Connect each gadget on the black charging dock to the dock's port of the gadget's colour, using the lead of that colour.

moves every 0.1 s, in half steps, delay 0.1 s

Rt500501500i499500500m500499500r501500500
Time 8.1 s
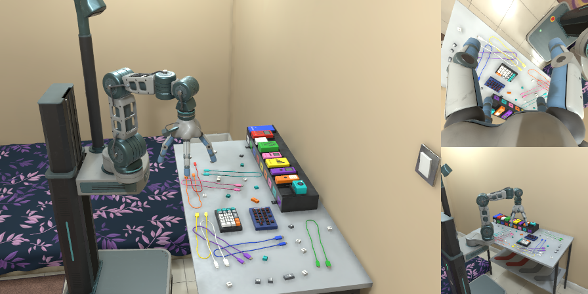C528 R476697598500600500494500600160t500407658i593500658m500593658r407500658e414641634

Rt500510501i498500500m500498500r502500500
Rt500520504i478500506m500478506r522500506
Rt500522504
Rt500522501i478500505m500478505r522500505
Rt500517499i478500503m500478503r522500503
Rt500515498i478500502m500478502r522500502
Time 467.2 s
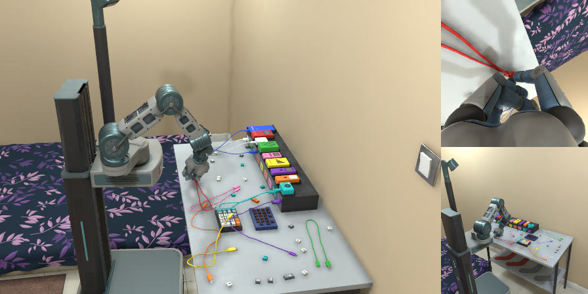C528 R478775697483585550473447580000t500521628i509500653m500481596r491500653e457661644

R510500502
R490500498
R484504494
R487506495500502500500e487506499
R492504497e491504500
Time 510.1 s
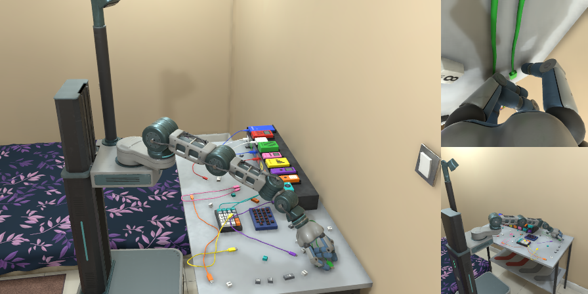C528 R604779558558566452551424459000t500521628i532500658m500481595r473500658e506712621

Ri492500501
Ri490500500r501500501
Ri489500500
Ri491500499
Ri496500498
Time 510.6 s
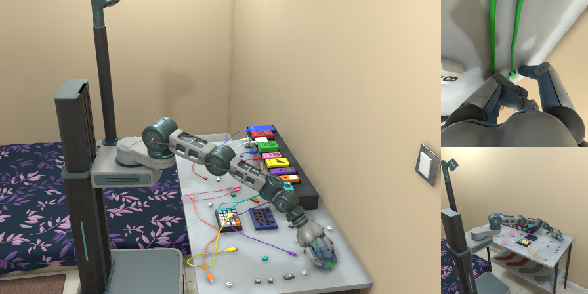C528 R604779559559565452551424458000t500521628i521500659m500481595r474500659e506711621

R500500500498504501500i505500499
R499498503498510501500i508500500
R500498504500508500500i508500500r498500500
hold
R499498498
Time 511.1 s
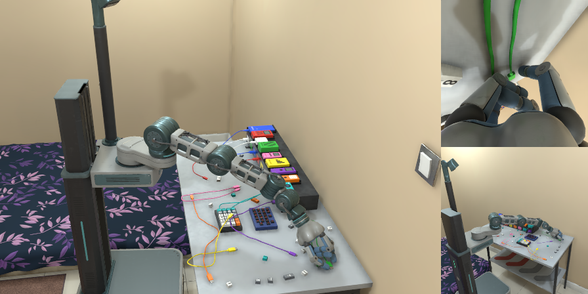C528 R603779559556566449549424457000t500521628i526500658m500481595r474500659e507712623

Ri502500500r499500499
Rr499500499
hold
R503498501
hold
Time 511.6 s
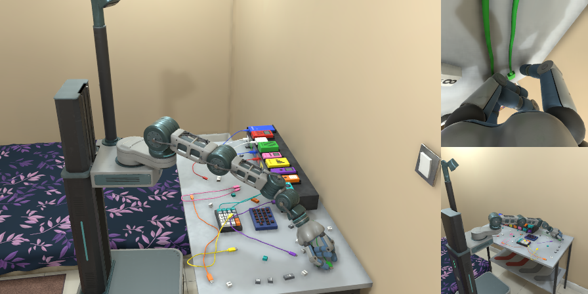C528 R603778559556565449549424456000t500521628i528500658m500481595r472500658e507713623

hold
hold
Ri496500500r503500500
hold
hold
hold
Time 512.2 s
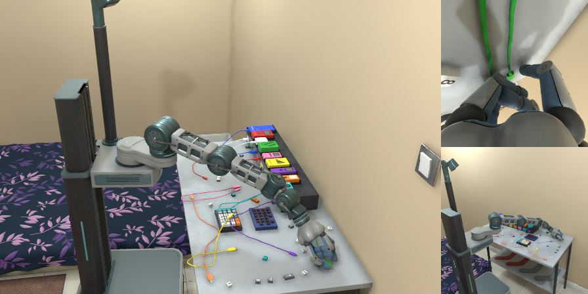C528 R604778559556565449549424456000t500521628i525500658m500481595r475500658e507713624

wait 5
R496500500500504500500
R491502500500508500500
hold
hold
hold
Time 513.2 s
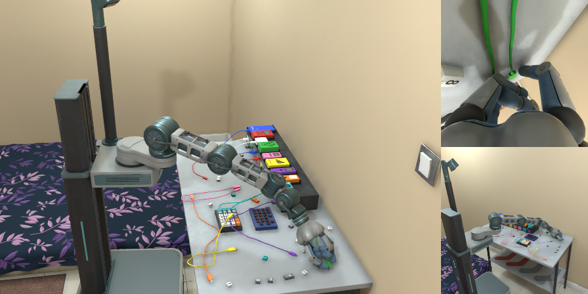C528 R603779559554565447547424455000t500521628i524500658m500481595r475500658e507712624

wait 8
Ri488500498r511500499
Ri481500491r519500491
Ri481500491r519500491
Ri482500490r518500490
Ri483500489r517500489
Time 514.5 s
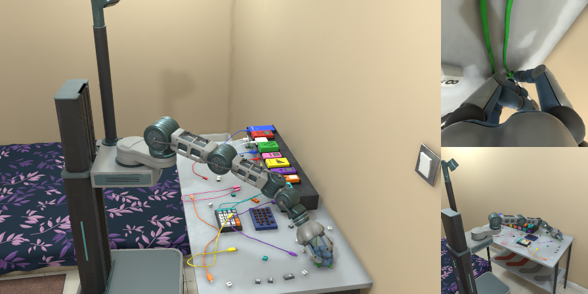C528 R603778559554565447547424455000t500521628i509500652m500481595r490500652e507712624

Ri483500489r517500489
Ri483500488r517500488
hold
hold
R500484504r516500489
R500464509501500502500e499458492
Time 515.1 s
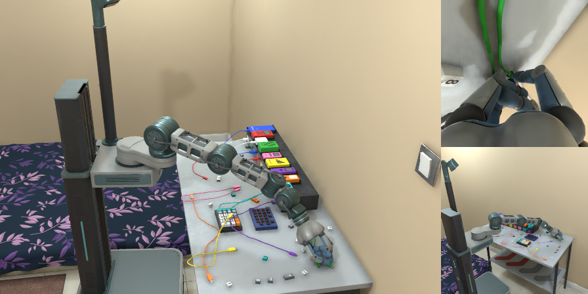C528 R603778559554566447547424455000t500521628i509500653m500481595r490500652e507710624

R500442520503500503500e491442495
R499436536505500506500
R500428553508500507500
R501420561509500509500
R500414564509500509500
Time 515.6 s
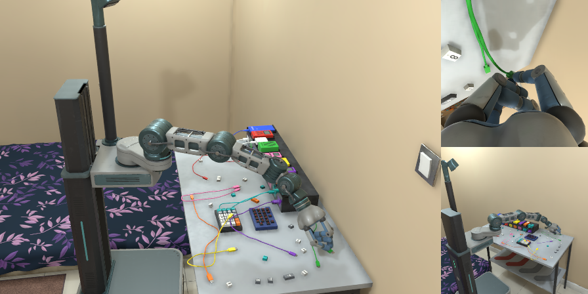C528 R603765566552569450550428452000t500521628i509500652m500481595r491500652e506696624

R499414562509502511500
R500412559509502511500
R501408555509500509500
R499402551503500501500e491450528
R496396544495500494500e479446527
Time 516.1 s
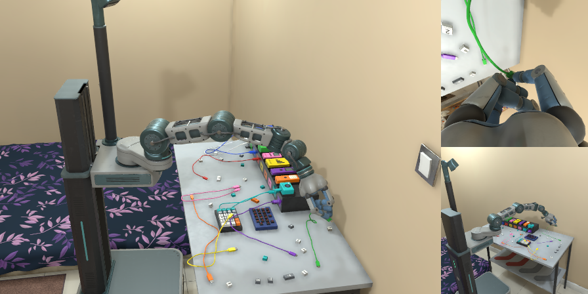C528 R603739584546577456556436447000t500521628i509500652m500481595r491500652e505677633

R496388539487500486500e469442529
R495382533481502482500e466444533
R495380522478502479500e465450529
R493378510479500479500e466456517
R491378491479500479500
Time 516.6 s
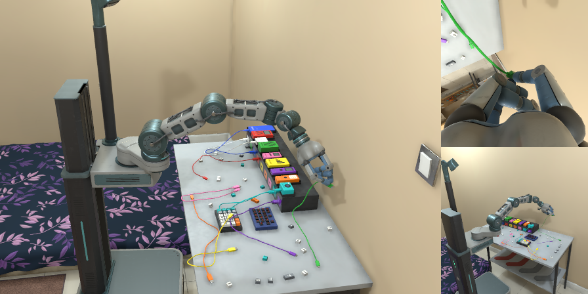C528 R602708592557562445545421457000t500521628i509500652m500481595r491500652e496662640

R489380476479500479500
R489382466480500480500
R487384457481500482500
R486388454483500481500
R485392456483500481500
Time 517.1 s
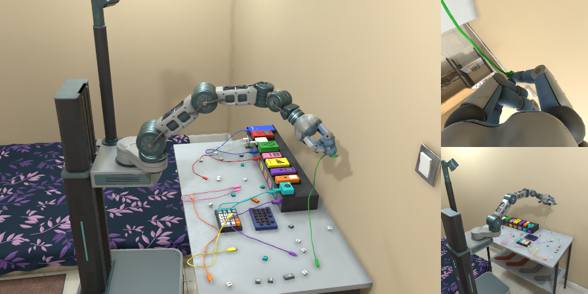C528 R599676584566540437529408473000t500521628i509500652m500481595r491500652e488654638

R479390463483500481500e476486485
R474390472483500481500
R468392482483500481500
R464390492482500480500
R460392503480498480500
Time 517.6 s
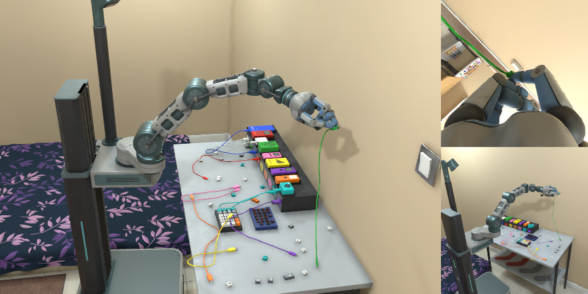C528 R592646576571518432513402487000t500521628i509500652m500481595r491500652e479648635

R453396508483496481500
R449416519491488489500
R445438529496478495500
R438456539499476498500
R434466549500476500500
